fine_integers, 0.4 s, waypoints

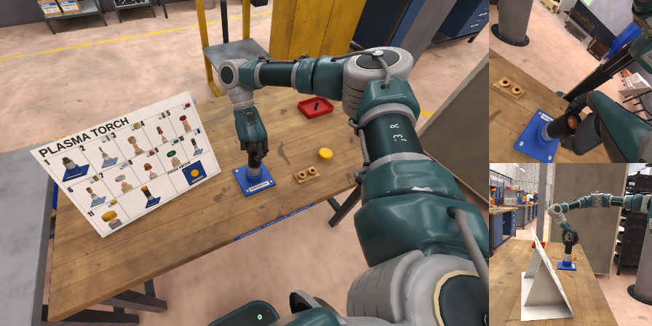R 503 -236 160, 0 -1 -100, -100 2 0, 37, tips 14 20 124, 24 72 125, 6 72 125, -10 40 62, -21 40 56. Base. Head -24 53. Camera 123 -34 659, 55 -24 -80, -40 -92 0
50295,-23618,15980,21974,-22388,43,3684,1425,2012,12404,2424,7159,12537,649,7233,12482,-990,3992,6167,-2097,3990,5581,0,0,0,-4132,9184

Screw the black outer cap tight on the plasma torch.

50260,-23660,15906,12672,-28746,43,2193,1680,4073,11923,2221,6034,12243,628,6195,12183,-983,4046,5753,-2088,4027,5279,73,-48,2,-4063,9073
